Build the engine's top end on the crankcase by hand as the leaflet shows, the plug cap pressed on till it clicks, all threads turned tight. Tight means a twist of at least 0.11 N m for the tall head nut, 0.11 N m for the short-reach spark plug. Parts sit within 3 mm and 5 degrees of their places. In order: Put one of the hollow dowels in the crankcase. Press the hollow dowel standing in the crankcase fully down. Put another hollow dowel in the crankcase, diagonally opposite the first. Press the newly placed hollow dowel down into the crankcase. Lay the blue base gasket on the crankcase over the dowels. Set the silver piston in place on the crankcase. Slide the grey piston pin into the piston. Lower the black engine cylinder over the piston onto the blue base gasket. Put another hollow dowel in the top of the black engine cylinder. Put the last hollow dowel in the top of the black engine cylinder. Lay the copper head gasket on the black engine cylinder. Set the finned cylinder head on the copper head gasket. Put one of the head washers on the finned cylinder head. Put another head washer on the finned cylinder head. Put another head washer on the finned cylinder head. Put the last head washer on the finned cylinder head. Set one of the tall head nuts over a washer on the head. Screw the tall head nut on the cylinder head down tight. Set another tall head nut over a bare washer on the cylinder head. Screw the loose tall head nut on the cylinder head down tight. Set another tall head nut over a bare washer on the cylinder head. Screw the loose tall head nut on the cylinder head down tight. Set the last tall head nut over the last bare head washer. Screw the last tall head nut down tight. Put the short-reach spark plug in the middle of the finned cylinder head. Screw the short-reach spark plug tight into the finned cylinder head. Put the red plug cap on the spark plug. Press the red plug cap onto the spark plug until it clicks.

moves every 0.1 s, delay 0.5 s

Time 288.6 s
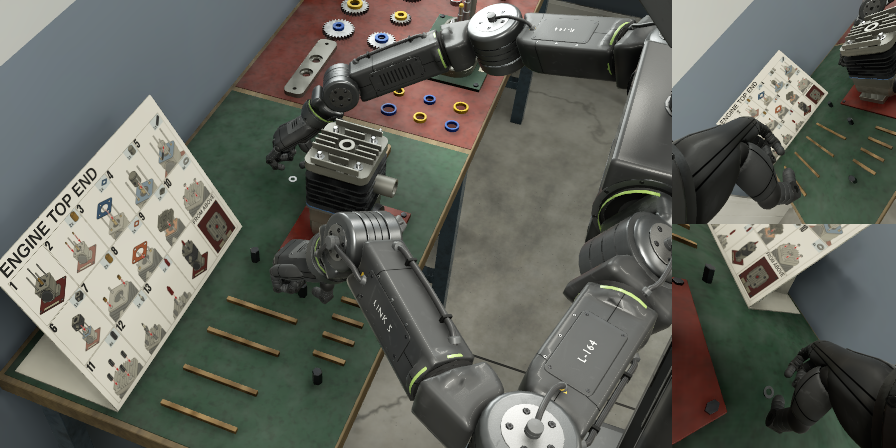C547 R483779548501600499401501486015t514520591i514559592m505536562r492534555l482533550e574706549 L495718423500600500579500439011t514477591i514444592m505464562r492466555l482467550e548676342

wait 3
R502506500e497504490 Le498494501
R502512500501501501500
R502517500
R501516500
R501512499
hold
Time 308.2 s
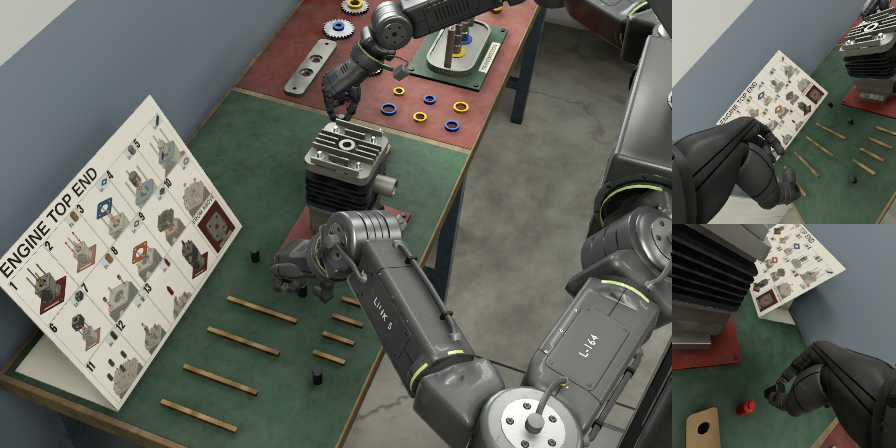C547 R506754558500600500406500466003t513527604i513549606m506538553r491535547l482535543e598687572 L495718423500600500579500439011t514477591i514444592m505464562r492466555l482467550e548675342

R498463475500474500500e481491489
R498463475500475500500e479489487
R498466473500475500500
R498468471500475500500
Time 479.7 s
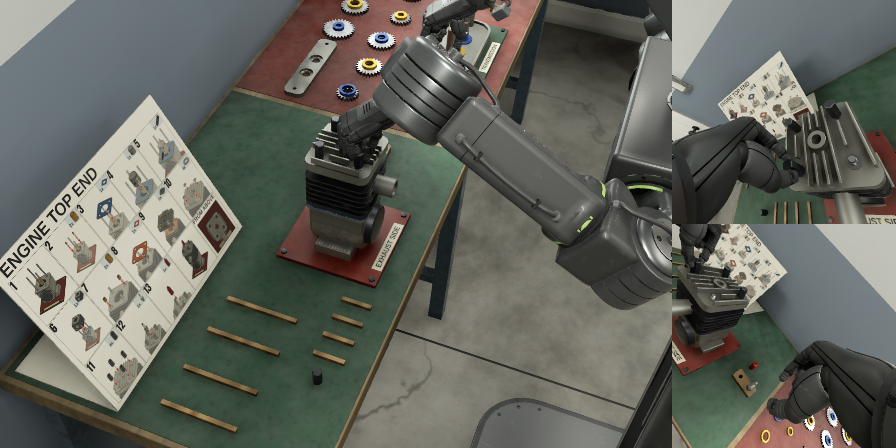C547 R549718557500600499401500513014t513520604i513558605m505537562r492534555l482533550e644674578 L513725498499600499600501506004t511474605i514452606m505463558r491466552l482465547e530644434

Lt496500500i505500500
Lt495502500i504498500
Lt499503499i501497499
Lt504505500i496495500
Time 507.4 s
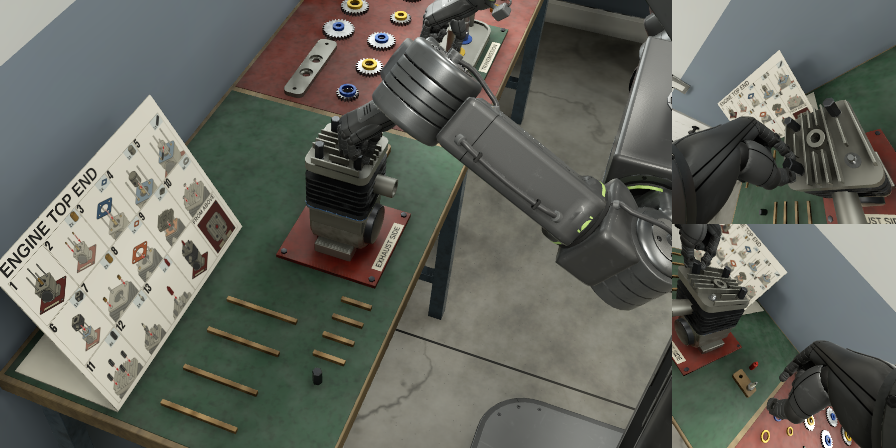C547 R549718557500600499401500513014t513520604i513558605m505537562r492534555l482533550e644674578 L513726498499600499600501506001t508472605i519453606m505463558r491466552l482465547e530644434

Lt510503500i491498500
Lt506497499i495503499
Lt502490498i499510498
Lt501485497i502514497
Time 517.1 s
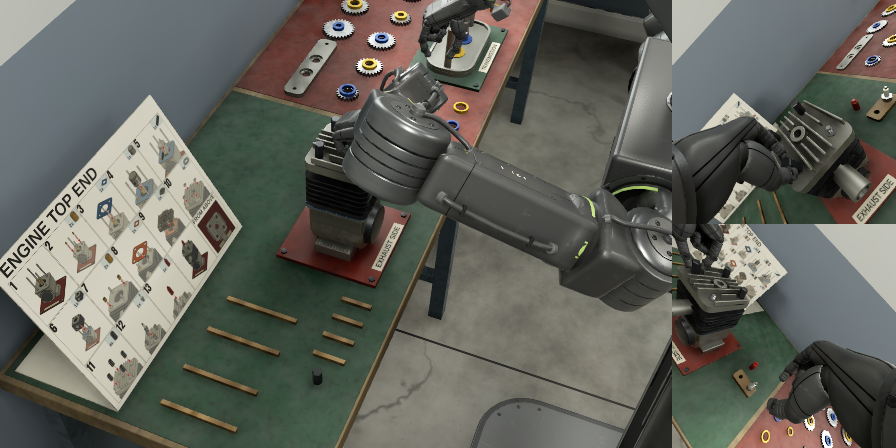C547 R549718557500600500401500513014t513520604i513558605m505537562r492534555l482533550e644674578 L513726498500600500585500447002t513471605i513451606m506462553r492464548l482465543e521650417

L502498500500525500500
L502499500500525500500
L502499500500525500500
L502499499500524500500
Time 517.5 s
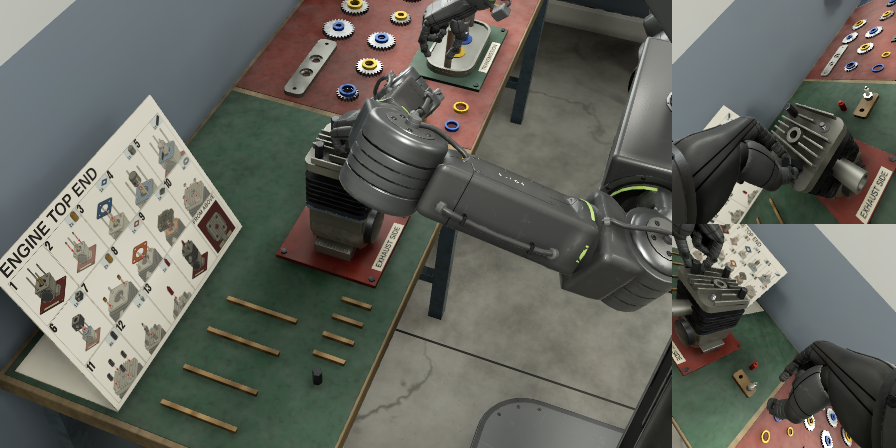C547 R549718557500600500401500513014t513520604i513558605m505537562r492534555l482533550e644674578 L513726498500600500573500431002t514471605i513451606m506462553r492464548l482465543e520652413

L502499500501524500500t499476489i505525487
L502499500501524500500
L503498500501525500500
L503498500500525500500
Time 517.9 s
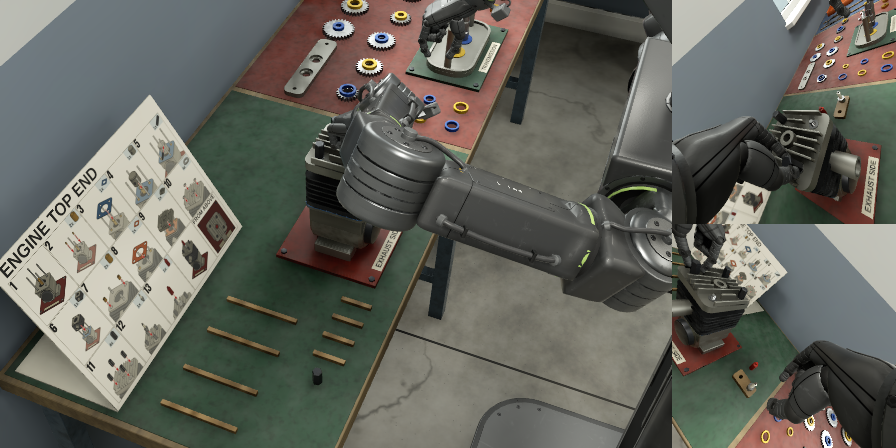C547 R549718557500600500401500513014t513520604i513558605m505537562r492534555l482533550e644674578 L513726498500600500551500414002t515471605i513451606m506462553r492464548l482465543e520652409

L503499500500525499500t496476489
L503499500500525499500e493526498
L503498499500525499500
L504498499500525499500
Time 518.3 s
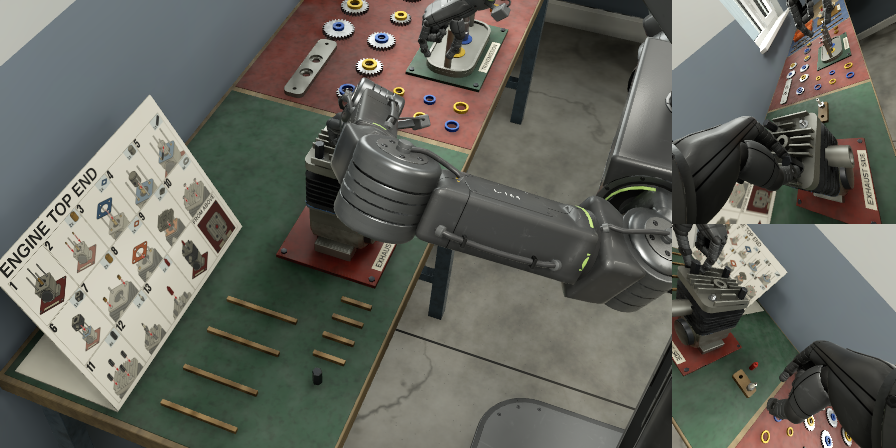C547 R549718557500600500401500513014t513520604i513558605m505537562r492534555l482533550e644674578 L513726498500600500526500403002t516471605i513451606m506462553r492464548l482465543e519654406

L504498499500520499500t494476489i505525487
L504499499500515499500
L504499499500512500500
L504498499500510500500t492476489i505526487
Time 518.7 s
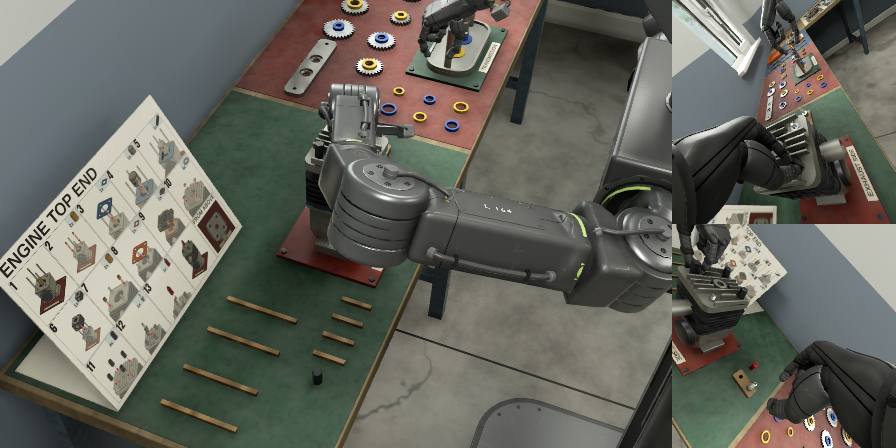C547 R549718557500600500401500513014t513520604i513558605m505537562r492534555l482533550e644674578 L513726499500600500498500400002t517471605i513451605m506462553r492464548l482465543e516662404

L504498499500509500500
L504498499500509499500t491476489
L504498499500509499500
L502499499500499500500
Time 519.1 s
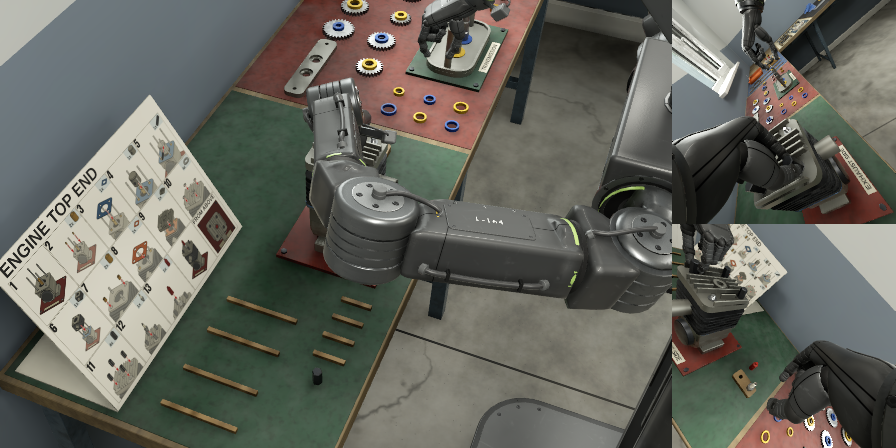C547 R549718557500600500401500513014t513520604i513558605m505537562r492534555l482533550e644674578 L513726499500600500475500403002t518471604i513451606m506462553r492464548l482465543e515668404

Lt507480491i505523488
Lt508491497i504521489
L502498493500498500500
Lt508492497
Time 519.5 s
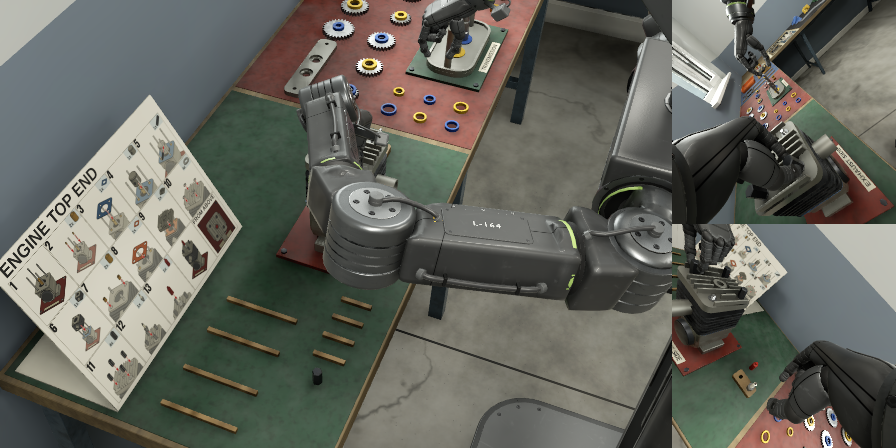C547 R549718557500600500401500513014t513520604i513558605m505537562r492534555l482533550e644674578 L512726499499600501466500406002t518472605i513451606m506462553r492464548l482465543e515671405

L501499497500500500500i504521489
hold
Lt507492496
Li504521489
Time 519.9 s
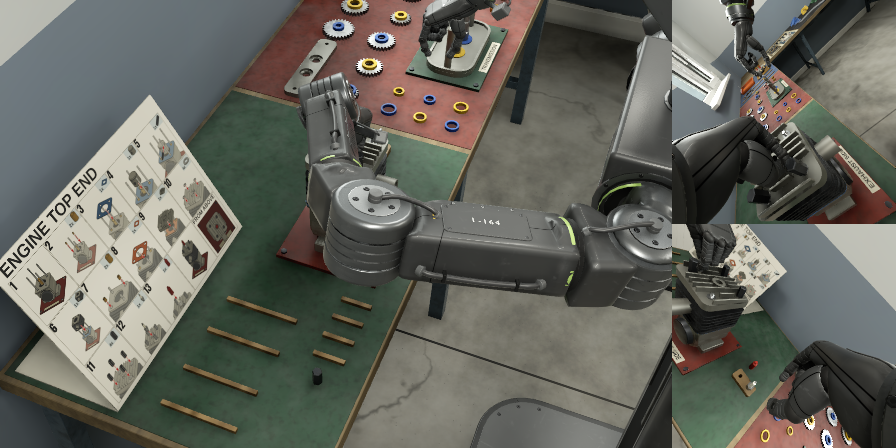C547 R549718558500600499401500513014t513520604i513558605m505537562r492534555l482533550e645674578 L512726500499600501466501406000t507455598i514457604m506462553r492464548l482465543e515671405

L501499498500500500500
Lt508491496
L501499497
Li504520489
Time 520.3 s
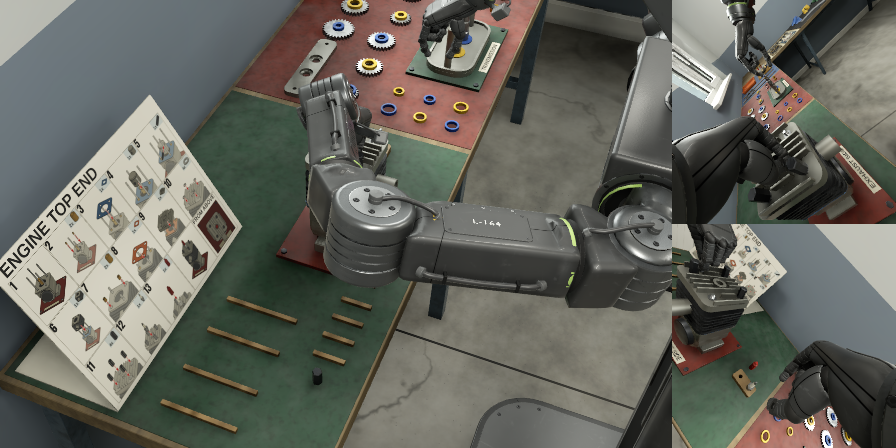C547 R549718558500600499401500513014t513520604i513558605m505537562r492534555l482533550e644674578 L512726500499600502466501406000t507455598i514457604m506462553r492464548l482465543e515671405

Lt507490494
Lt507491494i505518490
Lt505500499i503509496m500500502r500500501l500500501
Lt504515503i501493501m500501506r500501503l501501505
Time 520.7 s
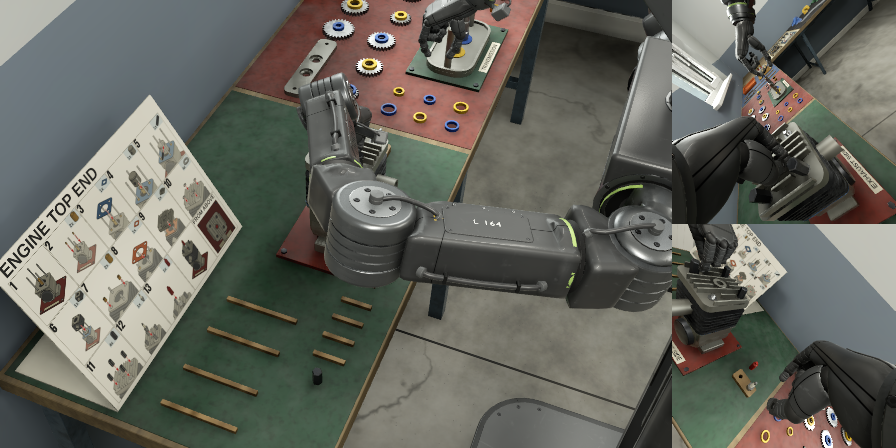C547 R549718557500600499401500513014t513520604i513558605m505537562r492534555l482533550e644674578 L512726501498600502466502406000t507455599i515459604m506462553r492464548l482465543e515672406

Lt503524505i498483503m500502507r500502507l500501506
Lt501522504i494482502m500501506l500501505
Lt502516503m500500505l500501502
Lt502508501i498496499r500500502l500500501
Lt501502500i499500499
Lt501499500l500500501
Lt501498501i500501499
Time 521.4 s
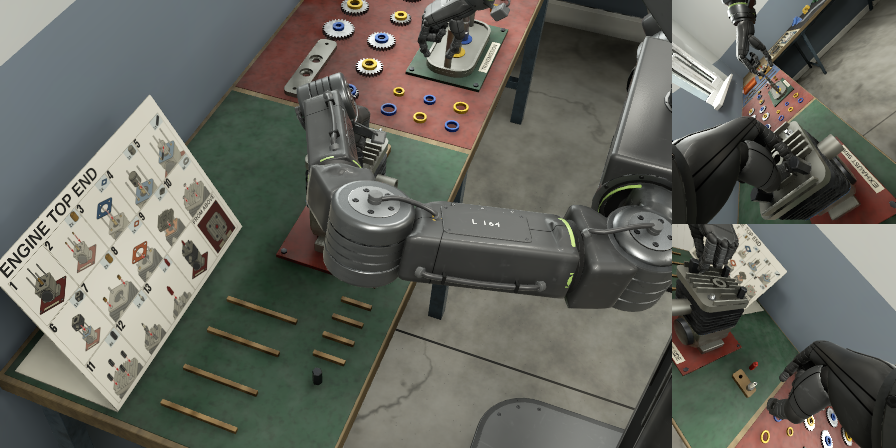C547 R549718557500600499401500513014t513520604i513558605m505537562r492534555l482533550e644674578 L512726501498600502466502406000t510467601i517452606m506463558r492466551l482466547e515672406

hold
hold
Lt500499500i499500500
hold
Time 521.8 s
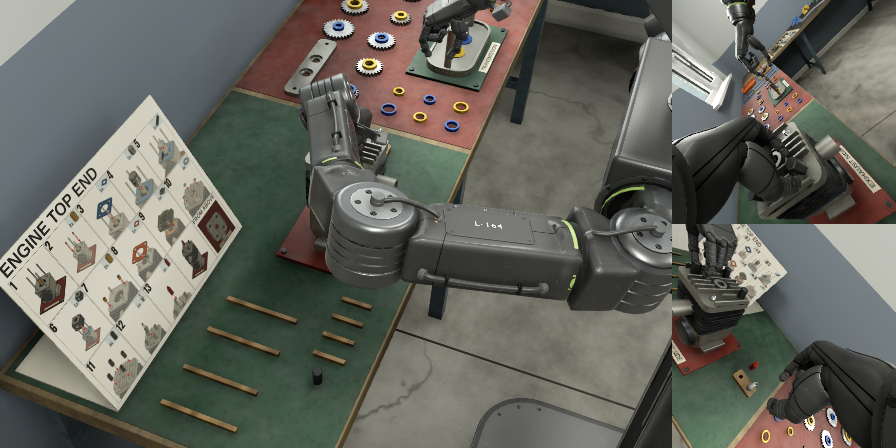C547 R549718557500600500401500513014t513520604i513558605m505537562r492534555l482533550e644674578 L512726500499600502466501406017t512482604i513441606m506463563r492466555l482467550e515672406

hold
L501500498500499500500
L502500495500496500500
L503499493499492499500
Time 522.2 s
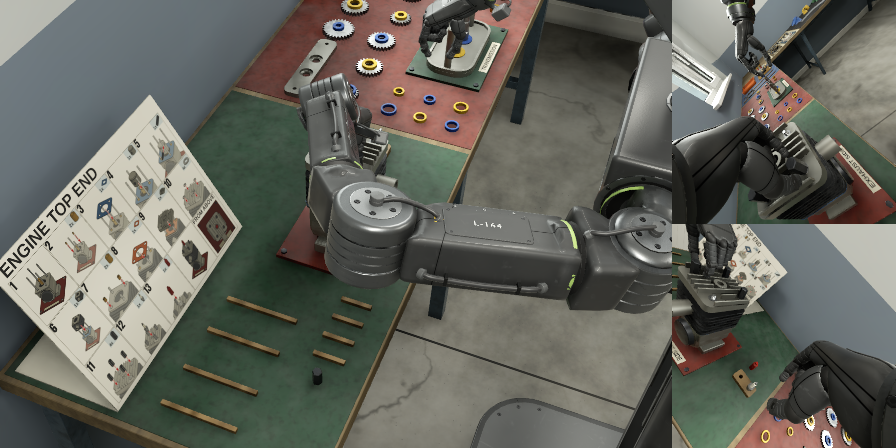C547 R549718557500600500401500513014t513520604i513558605m505537562r492534555l482533550e644674578 L512726500499600502466501406015t513480604i513442605m506463563r492466556l482467550e515672406

L503499493499487499500
L502499494499484499500
L501499496500482499500
L501499497500481499500e504480499
L502499497500481499500
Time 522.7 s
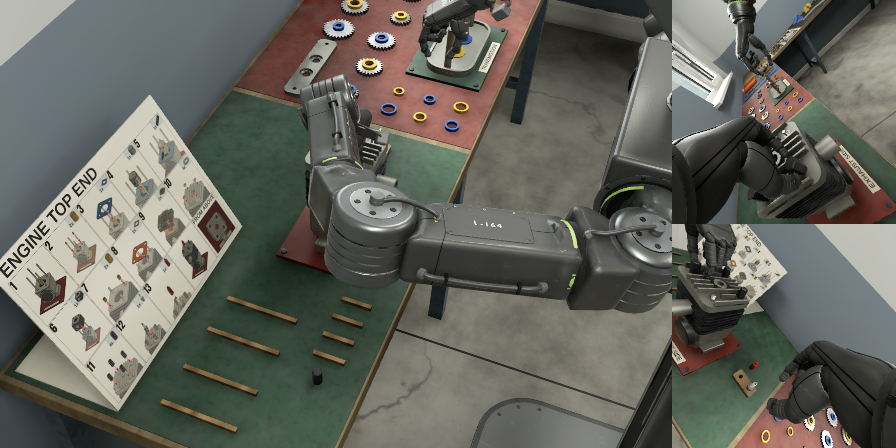C547 R549718557500600499401500513014t513520604i513558605m505537562r492534555l482533550e644674578 L512726500499600502468501405014t513479604i512442605m506463563r492466556l482467550e515671405

L502499497500481500500
L502499497500481500500
L502499497500481499500
L501499497500481499500
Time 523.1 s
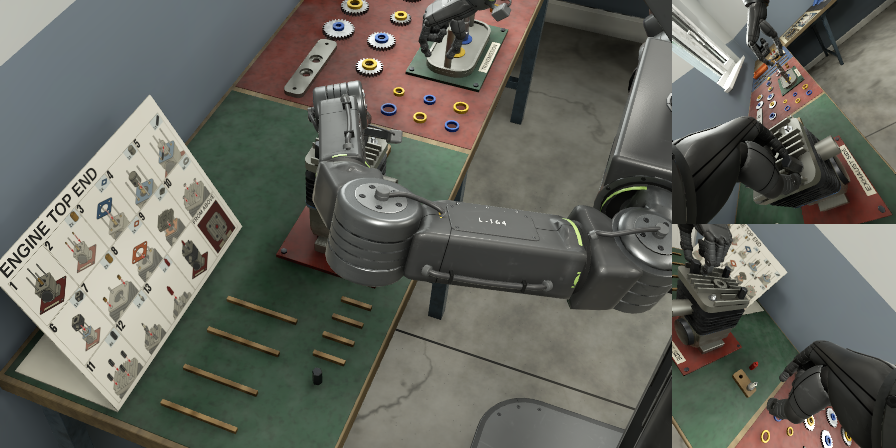C547 R549718557500600500401500513014t513520604i513558605m505537562r492534555l482533550e644674578 L513726498500600500483500401014t513479604i512442605m506463563r492466556l482467550e515667403

L501499496499482499500e507480507
L501499497499485500500
L502499497500488500500
hold
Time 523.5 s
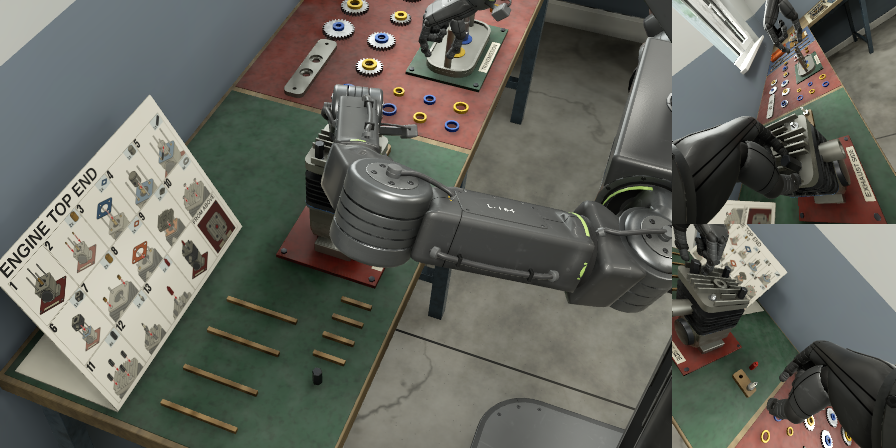C547 R549718557500600499401500513014t513520604i513558605m505537562r492534555l482533550e644674578 L513726498500600500508500400014t513479604i512442605m506463563r492466556l482467550e517660403

L501500498500496500500
hold
hold
hold
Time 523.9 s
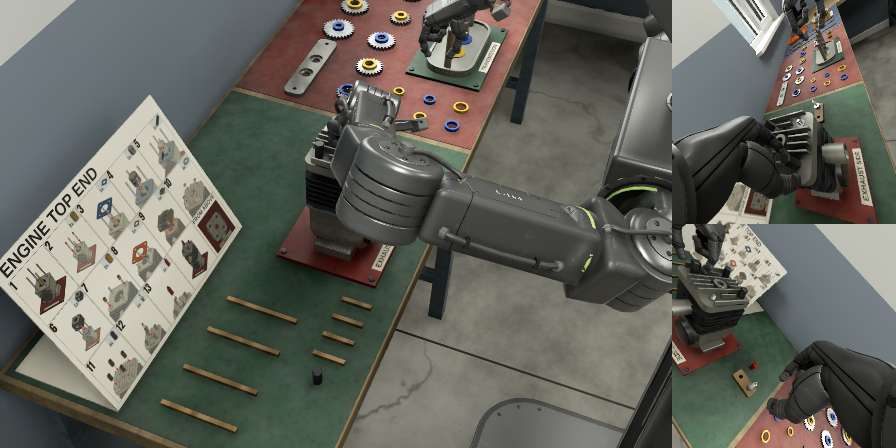C547 R549718557500600500401500513014t513520604i513558605m505537562r492534555l482533550e644674578 L513726497501600500526499404014t513479604i512442605m506463563r492466556l482467550e519654405

hold
L500499501t500496500i500505500
L499499503
L499499503t500496500i501505500
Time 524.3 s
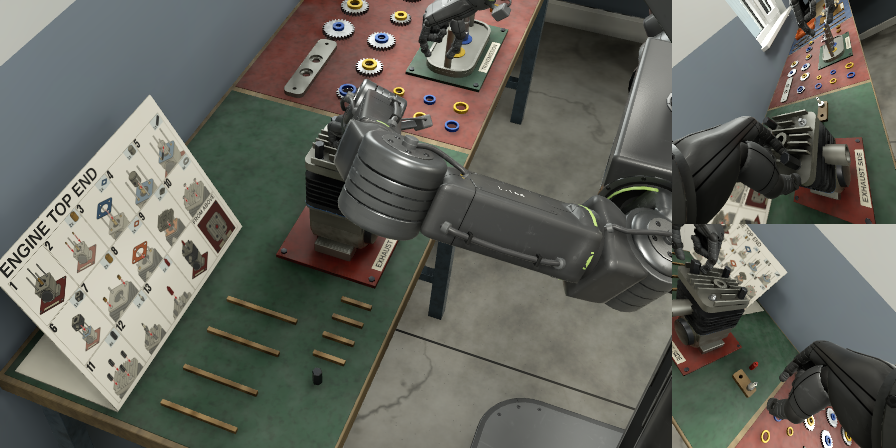C547 R549718557500600500401500513014t513520604i513558605m505537562r492534555l482533550e644674578 L513726497501600500531499405014t513479604i512442605m506463563r492466556l482467550e520652406

Lt500496500i500499500
hold
Lt500496500
Lt500496500
L501500499t500496500
Lt500498499i501504499m499500499
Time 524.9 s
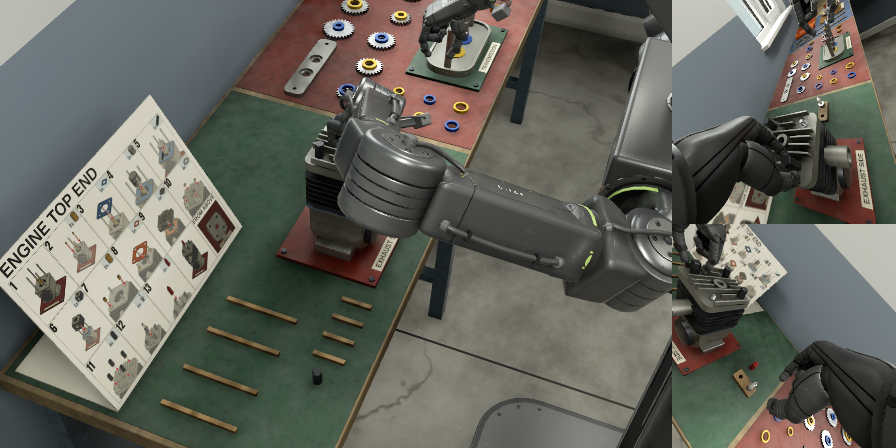C547 R549718557500600500401500513014t513520604i513558605m505537562r492534555l482533550e644674578 L513726498501600499531499405008t513476604i513446605m506463563r492466556l482467550e520652407

Lt501490497i502512497m500500498r500500498l501500498
Lt502482492i503519493m500500497
Lt503477489i504521491m500500497r500500497l501500498
Lm500500497l500500498
Lt503477490m500500497r500500498l500500498
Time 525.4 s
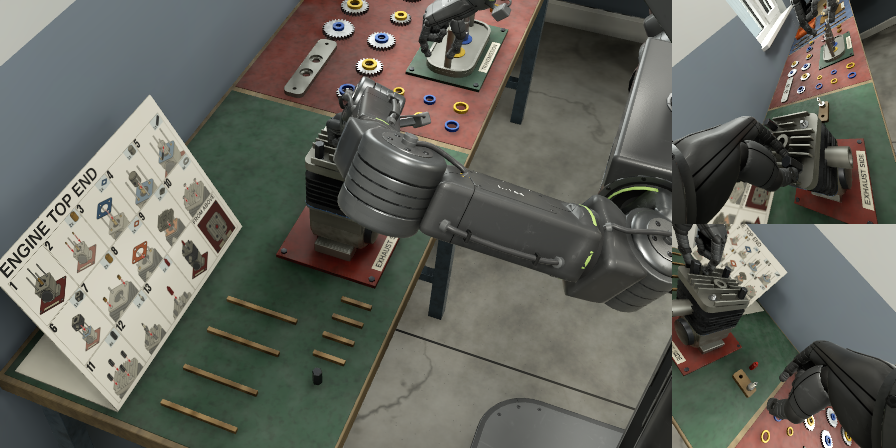C547 R549718557500600500401500513014t513520604i513558605m505537562r492534555l482533550e644674578 L513726498501600499531499405005t513472605i513444605m506463563r492466556l482467550e520652407

Lr500500498l500500498
L500499499500501500500m500500497r500500498l500500498
L500499499500507500500
L500499499500514500500m500500498r500500498l500499498
L501499499501520500500m500500498r500500498
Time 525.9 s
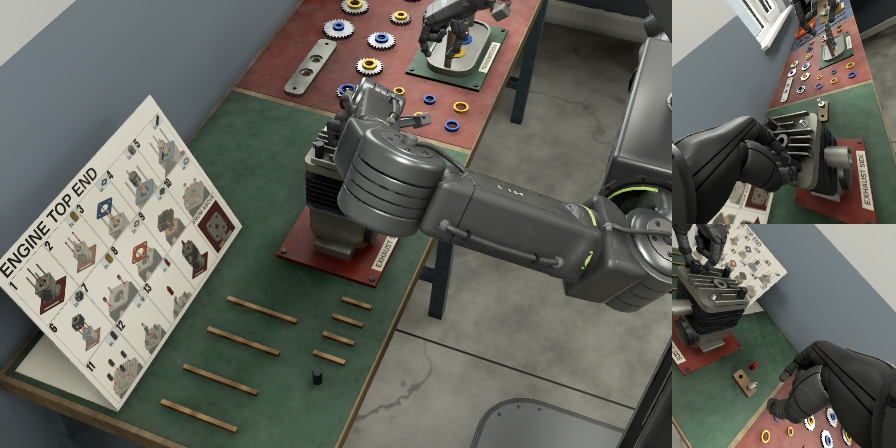C547 R549718557500600500401500513014t513520604i513558605m505537562r492534555l482533550e644674578 L513726498501600499531499405001t513470604i513449604m505463559r492466553l483467548e520653407

L501499499501523500500
L501499500501524500500
L501499500500523500500t500477490m500499499r499499499l500499499
L502499500500517500500
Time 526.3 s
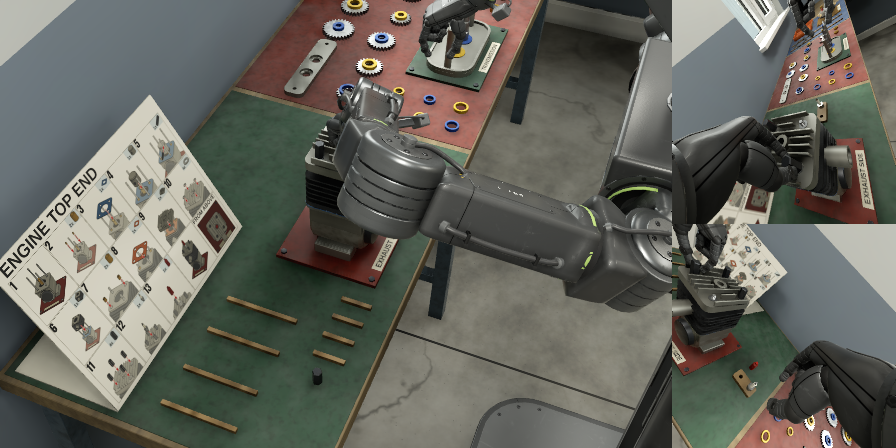C547 R549718557500600500401500513014t513520604i513558605m505537562r492534555l482533550e644674578 L513726498501600499527499404001t513470604i513449604m506463555r492467550l482467545e519653407

hold
Lt497478490r500499499
L503499499500502500500
hold
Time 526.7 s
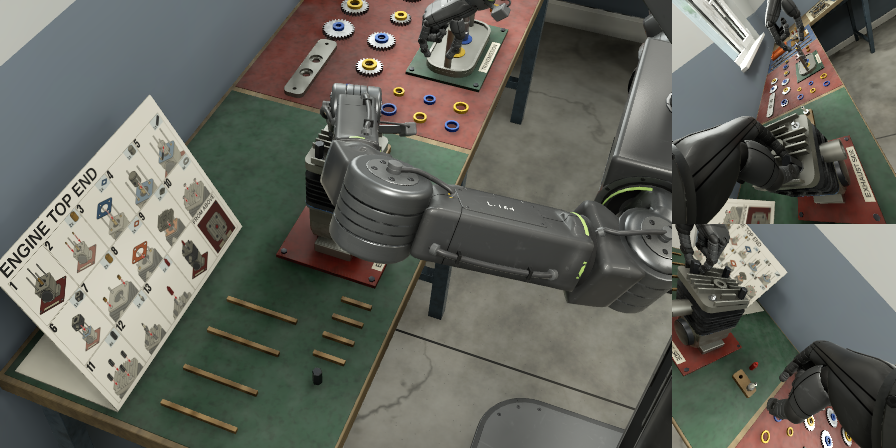C547 R549718557500600500401500513014t513520604i513558605m505537562r492534555l482533550e644674578 L513726498501600499503499400001t516470604i513449604m506463554r492467549l482466544e517659404

hold
Lt495478490i504520491r500499500
L501499499
hold
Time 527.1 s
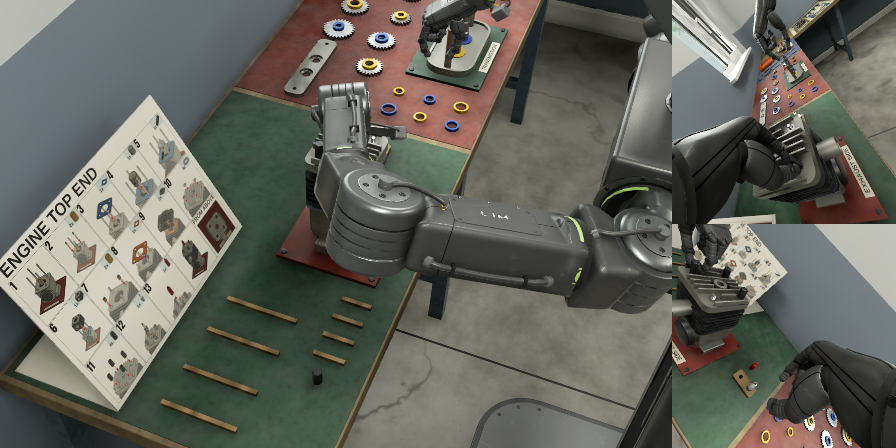C547 R549718557500600500401500513014t513520604i513558605m505537562r492534555l482533550e644674578 L513726498501600499492499400001t517470604i513449604m506462553r491465547l482465543e516664404

hold
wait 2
Lt494478490i504521491
hold
hold
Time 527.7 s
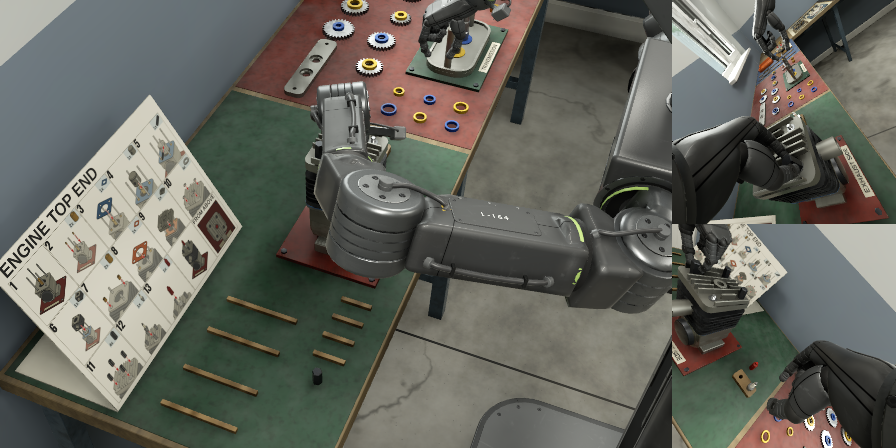C547 R549718557500600500401500513014t513520604i513558605m505537562r492534555l482533550e644674578 L513726498501600499491499400001t517470604i513449604m506462553r492464547l482465543e516665404

Lt495483493i503516493
Lt498494498i501506498
Lt500501500i500499500
Lt500501500i500499500
Lt499501500i500498500
Lt499502500i500498500
Lt499506500i500495500m500500501r500501501l500500501
Lt497508500m500501505r500501504l500501503
Lt497505500m500502506r500501503
Li500500501m500501506r500501506l501502503
Li500500501m500500504r500501504l501501503
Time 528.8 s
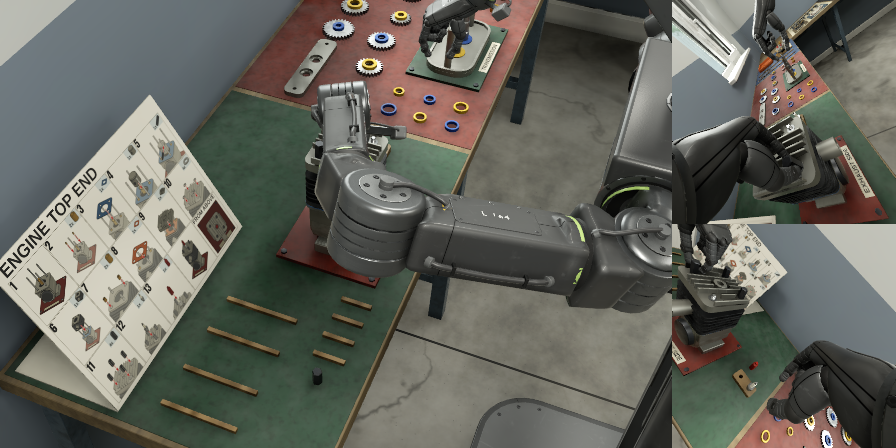C547 R549718557500600500401500513014t513520604i513558605m505537562r492534555l482533550e644674578 L513726498501600499491499400005t517472604i513447605m506462553r492464547l482465543e516665404

Lt499500500r500500504l501501502
Lm500500502r500500502
Lt499500500l500500502
hold
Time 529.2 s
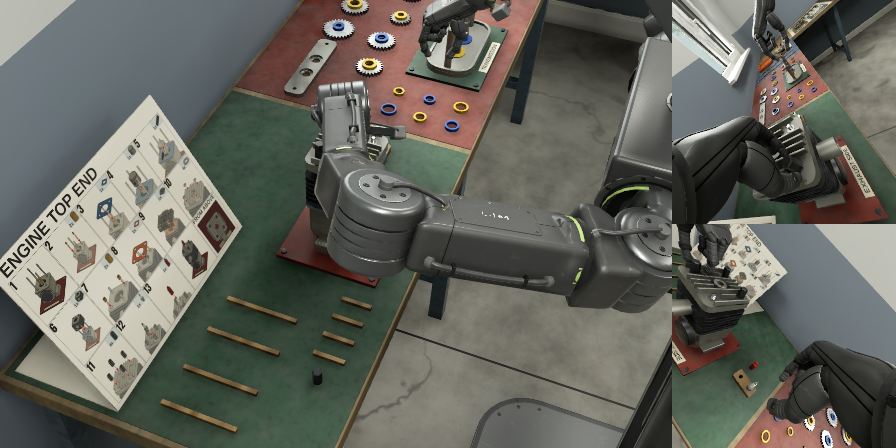C547 R549718557500600500401500513014t513520604i513558605m505537562r492534555l482533550e644674578 L513726498501600499491499400014t514479604i513442605m506464558r492466551l482466546e516665404

hold
L501499499500496500500
L502499499501493500500
L503499499501488500500
L503500498501486501500
L502499498500484501500
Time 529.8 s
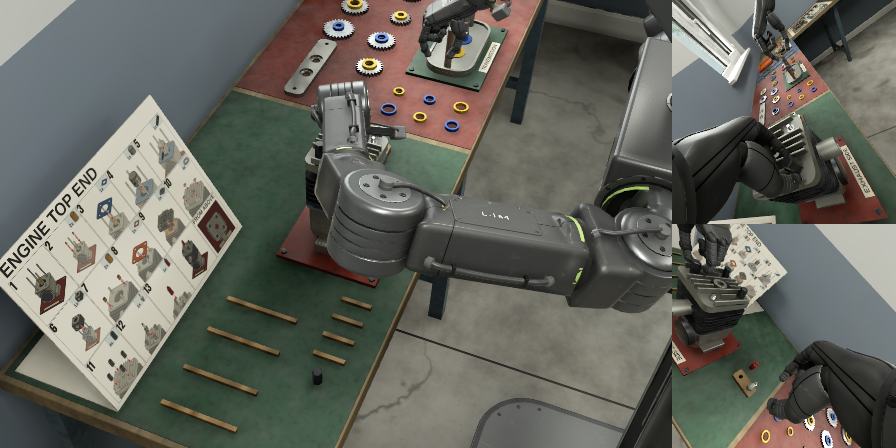C547 R549718557500600500401500513014t513520604i513558605m505537562r492534555l482533550e644674578 L513726498501600499491499400014t513479604i513442606m506464562r492466555l482467550e516665404

L502499498500483501500
L501499499500483500500e507478508
L501499499501483500500
L501499498501486500500
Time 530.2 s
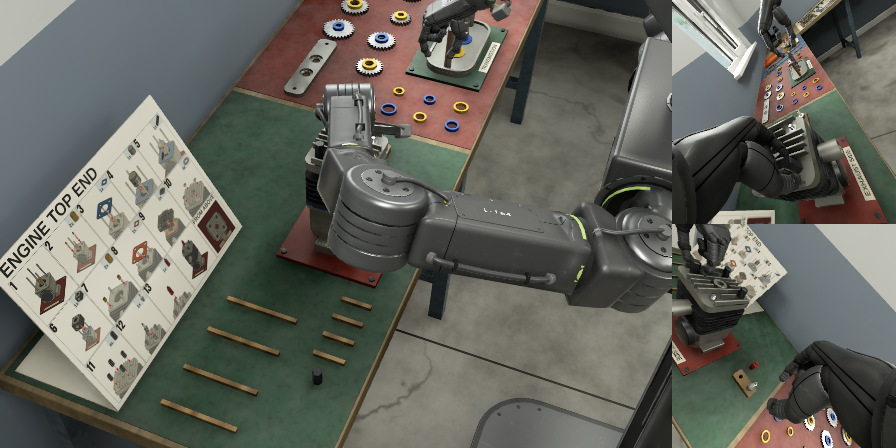C547 R549718557500600500401500513014t513520604i513558605m505537562r492534555l482533550e644674578 L513726498501600500500500400014t513479604i513442606m506464562r492466555l482467550e516663404

L501499498500489501500
hold
hold
hold
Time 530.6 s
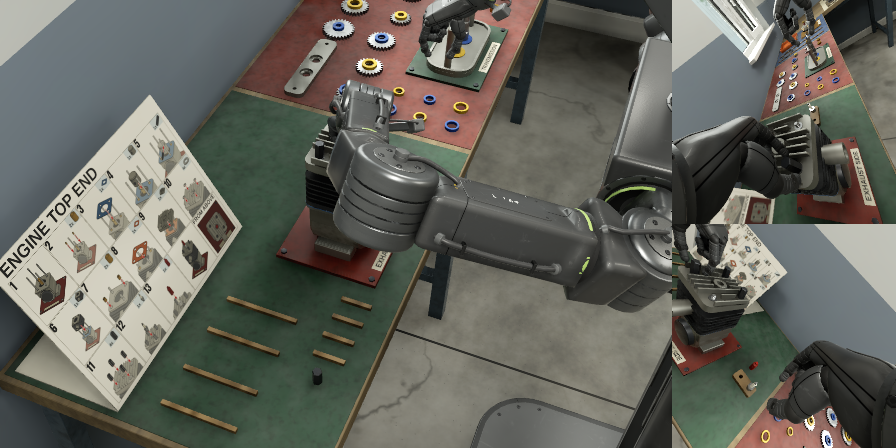C547 R549718557500600500401500513014t513520604i513558605m505537562r492534555l482533550e644674578 L513726498500600500518500402014t513479604i513442606m506464562r492466555l482467550e518656405

hold
hold
Lt500495500i500506500
L500500498
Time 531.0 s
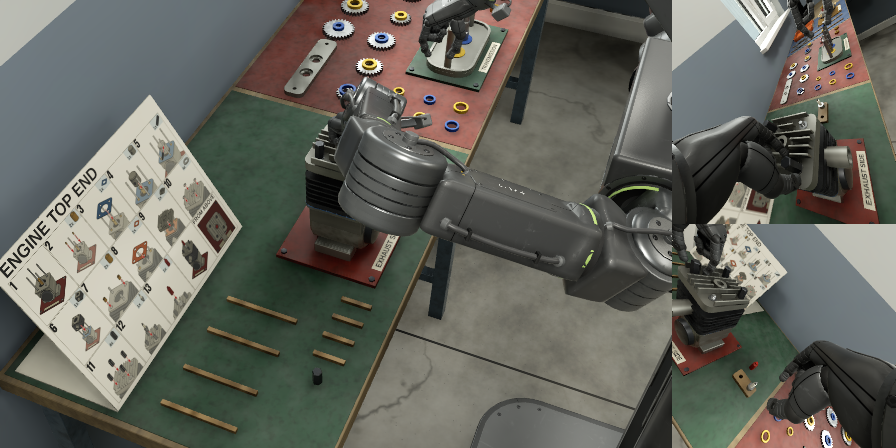C547 R549718557500600500401500513014t513520604i513558605m505537562r492534555l482533550e644674578 L513726498500600500530500405014t513479604i513442606m506464562r492466555l482467550e520652407

Li500506500
Lt500496500i501506500
Lt500496500i500503500
Lt500496500i500501499
Lt500496500
Lt501492497i502513496r500500499l500500499
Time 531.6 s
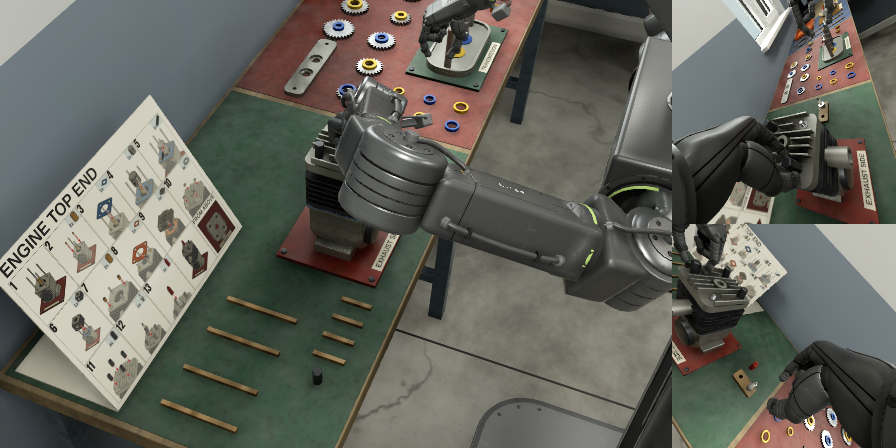C547 R549718557500600500401500513014t513520604i513558605m505537562r492534555l482533550e644674578 L513726498500600500530500405008t513476604i513446606m506464562r492466555l482467550e520652407

Lt502484494i504522492m500500498r500500498l500500498
Lt502477489i505529487m500500497r500500497
Li505527487l501500498
Lm500500497r500500498l501499498
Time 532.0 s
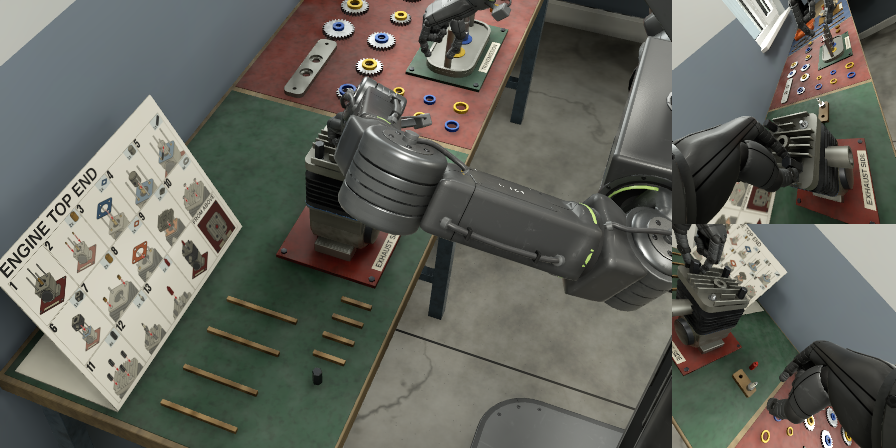C547 R549718557500600499401500513014t513520604i513558605m505537562r492534555l482533550e644674578 L513726498500600500530500405004t513472605i513448606m506464562r492466555l482467550e520652407

Lr500500498
Lm500500497r500500498l500500498
hold
L501499498500503500500m500500497r500500498l500500498
L501499498500510500500
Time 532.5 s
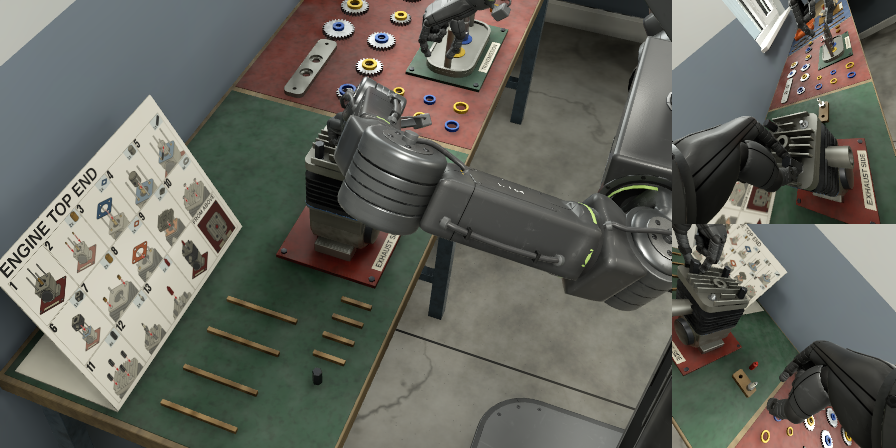C547 R549718557500600499401500513014t513520604i513558605m505537562r492534555l482533550e644674578 L513726498500600500530500405001t513471604i514450606m506464559r492466552l483467547e520652407

L501499498500517500500
L501499498501521500500m500499498r500499498l500499499
L502499499501523499500
L502499499501524499500
L502499498500521500500
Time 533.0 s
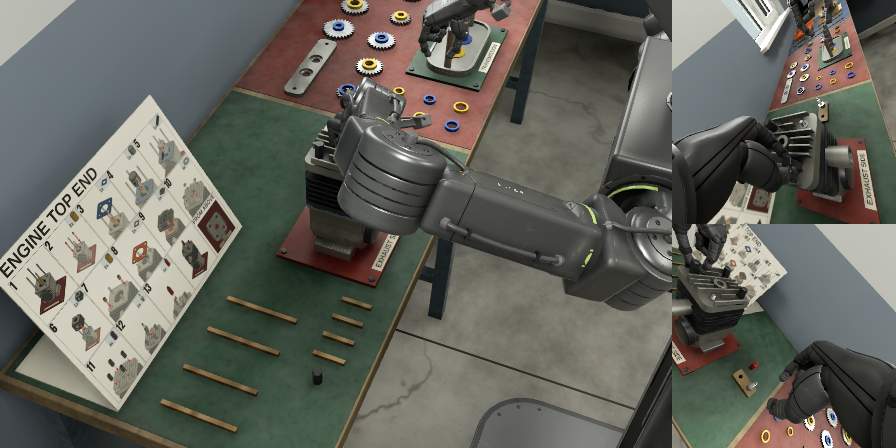C547 R549718557500600499401500513014t513520604i513558605m505537562r492534555l482533550e644674578 L513726498500600500529500404001t513470604i514450606m506464555r492466550l482467545e520652407

L502499498500514500500r499499499l500499499
hold
L503499498t496478490
hold
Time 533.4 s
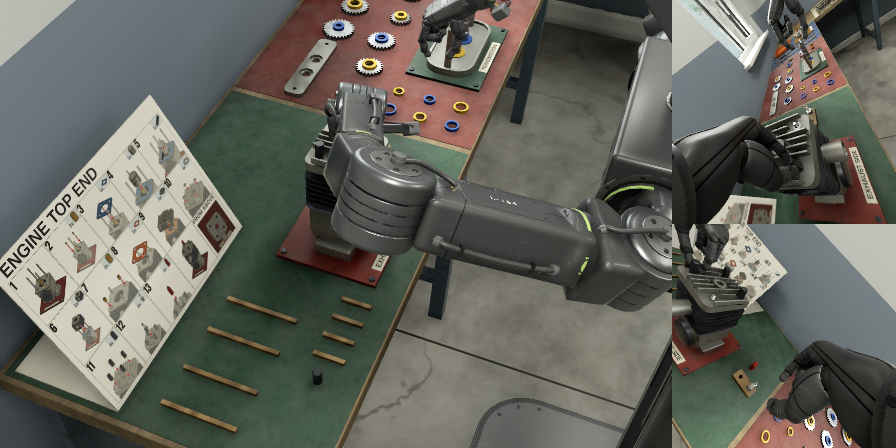C547 R549718557500600499401500513014t513520604i513558605m505537562r492534555l482533550e644674578 L513726498500600500506500400001t515471604i513450606m506463553r492466548l482466544e518657405

hold
L501499498500500500500
hold
hold
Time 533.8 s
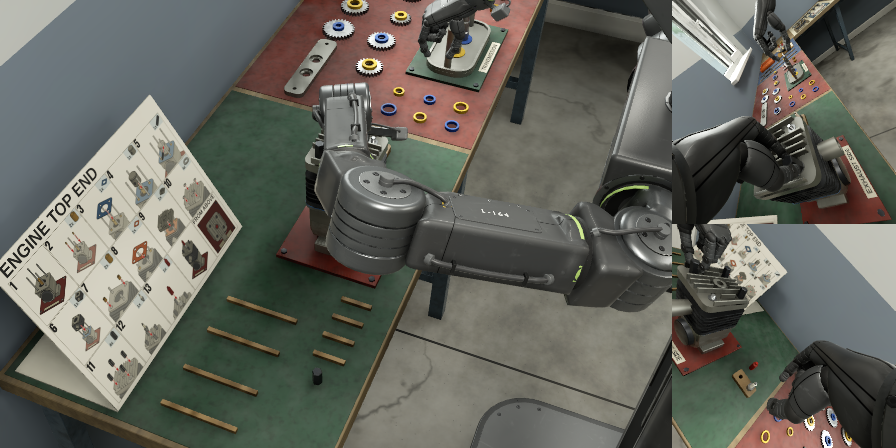C547 R549718557500600499401500513014t513520604i513558605m505537562r492534555l482533550e644674578 L513726498500600500491500400001t517470604i513450606m506463553r491465547l482465543e516663403

hold
Lt494478490r500499500
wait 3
Lt495483493i504521491
Lt498494498i501507498
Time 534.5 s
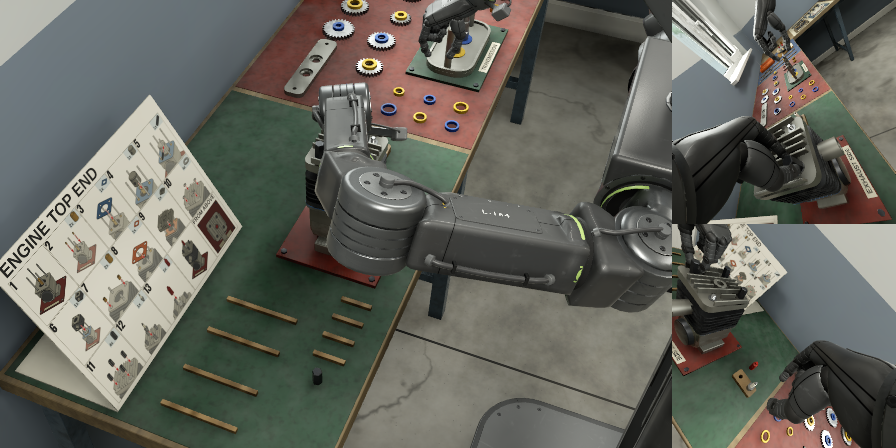C547 R549718557500600499401500513014t513520604i513558605m505537562r492534555l482533550e644674578 L513726498500600500492500400002t517471604i513450606m506463553r491464547l482465543e516663403

Lt500501500i500499500
Lt500501500i500499500
Lt500502500i500499500
Lt500502500i500499500
Lt499506500i500495499m500500501r500501501l500501501
Lt497506500i500493499m500502503r500500503
Lt497505500i500495499m500501506r500501503l500502504
Lt497502500i500498500r500502504l500501503
Lm499500505r500501505l501501505
Li500501500m499500504r500501504
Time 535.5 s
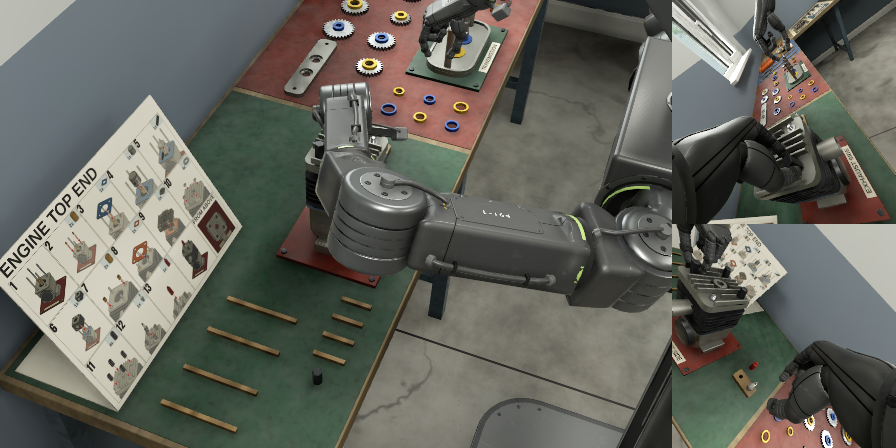C547 R549718557500600500401500513014t513520604i513558605m505537562r492534555l482533550e644674578 L513726498500600500491500400006t517473604i513447606m506463553r491464547l482465543e516664403

Lm500500502r500500503l501501502
Lt499500500m500499501l500500501
Lm500499501l500500501
hold
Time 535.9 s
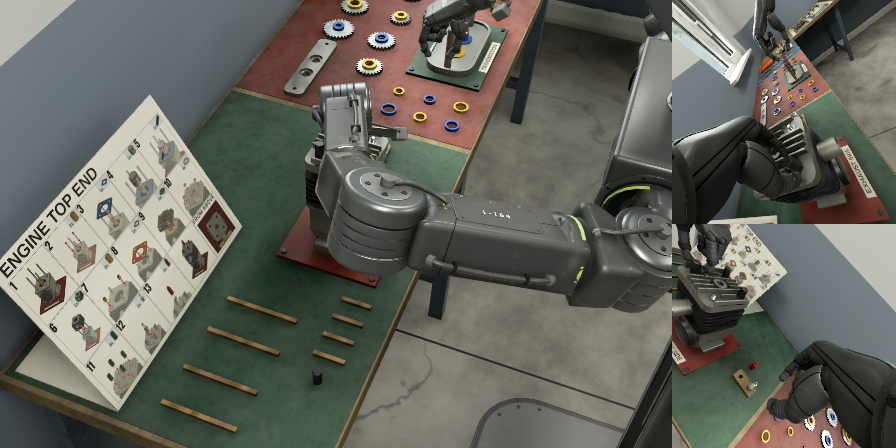C547 R549718557500600500401500513014t513520604i513558605m505537562r492534555l482533550e644674578 L513726498500600500491500400014t514479604i513441605m506464558r492465551l481467546e516664403

hold
L501500499500497500500
L502500499500493500500
L503499499500489500500
L502499498500486500500
L502499498500484500500
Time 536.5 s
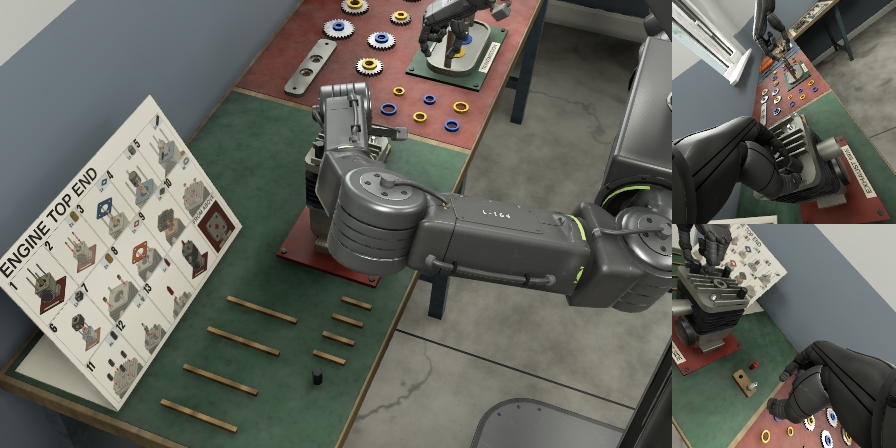C547 R549718557500600500401500513014t513520604i513558605m505537562r492534555l482533550e644674578 L513726498500600500491500400014t513479604i513442605m505463562r492466555l482467550e516664403

L501499498501483500500
L502499499500484500500e507479508
L501499499500484500500
L501499499500487500500
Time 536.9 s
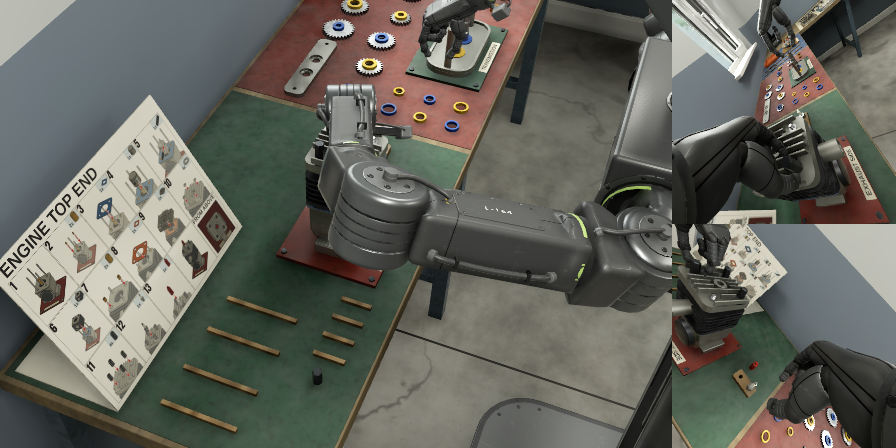C547 R549718557500600500401500513014t513520604i513558605m505537562r492534555l482533550e644674578 L513726498500600500499500400014t513479604i513442605m505463562r492466555l482467550e516662404

L501499499500490501500
L501499498500494500500
L501499498
hold
